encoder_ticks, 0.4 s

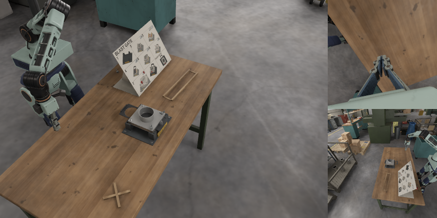R joints 4 52 -57 91 -132 -64 -152, 442 -357 155, 1 0 -100, 98 -20 1, 2. Torso joints 436. Base. Camera 1295 -865 1140, -33 61 -72, 89 47 -1
2098,2643,1396,3081,550,1323,316,2,436,0,0,2048

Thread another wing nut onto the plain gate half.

2017,2645,1443,3045,524,1332,281,0,436,0,0,2048
